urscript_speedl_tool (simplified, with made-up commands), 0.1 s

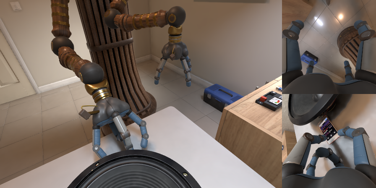R -74 414 297, 41 64 -65, -34 77 54, 0, tips 0 -25 179, 52 0 179, 0 -26 114, -52 0 179. L 142 399 741, 0 100 0, -87 0 -50, 195, tips 0 110 179, 110 0 179, 0 -110 179, -110 0 179. Camera 460, -5 56 82, 100 8 0

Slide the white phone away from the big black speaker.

right: speedl(in_tool([0.009, -0.001, 0.009, 0.00, 0.00, 0.00]), a=5)
right: rq_move(255)
right: set_thumb([0.000, 0.000, 0.000])
right: set_index([0.000, 0.000, 0.000])
right: set_middle([0.000, 0.000, 0.000])
right: set_ring([0.000, 0.000, 0.000])
left: speedl(in_tool([0.000, 0.000, 0.000, 0.00, 0.00, 0.00]), a=5)
left: rq_move(0)
left: set_thumb([0.000, 0.000, 0.000])
left: set_index([0.000, 0.000, 0.000])
left: set_middle([0.000, 0.000, 0.000])
left: set_ring([0.000, 0.000, 0.000])
